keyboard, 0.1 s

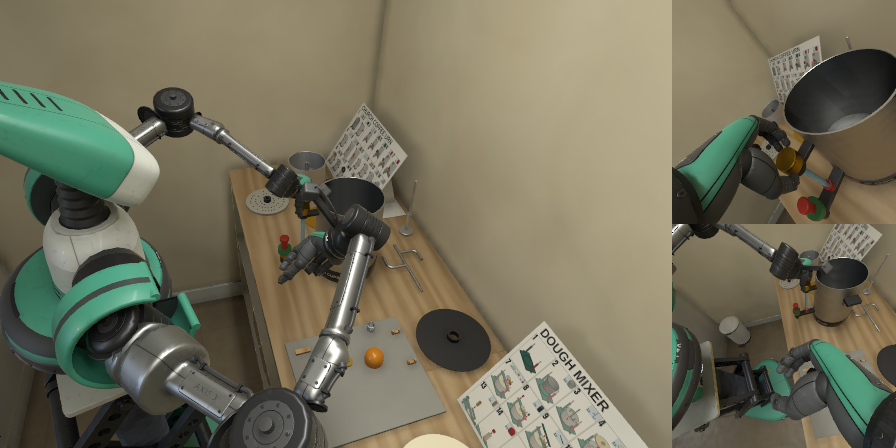R -57 622 598, -67 71 -22, 10 38 92, 29, tips 15 25 124, 24 69 125, 6 69 125, -10 40 66, -21 39 60. L -47 773 1003, 4 98 18, -22 18 -96, 41, tips 15 -19 124, 24 -75 125, 6 -75 126, -10 -41 66, -21 -39 60. Base. Camera 1034, 4 64 77, 100 -6 0

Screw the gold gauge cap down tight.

L> f1 x10
